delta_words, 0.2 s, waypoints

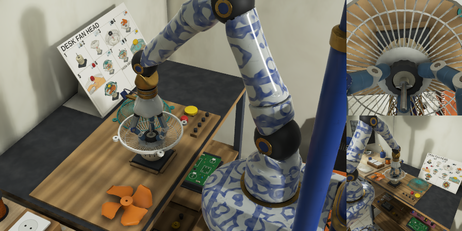R -102 846 1007, 0 100 -1, 89 1 46, 40, tips 0 -28 145, 24 13 146, -25 14 145. Base. Camera 960, -2 61 79, 100 4 0

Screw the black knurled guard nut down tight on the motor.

R down 2 away 1 cw 25 close 15t500519492i473486486m524486488 B500500500
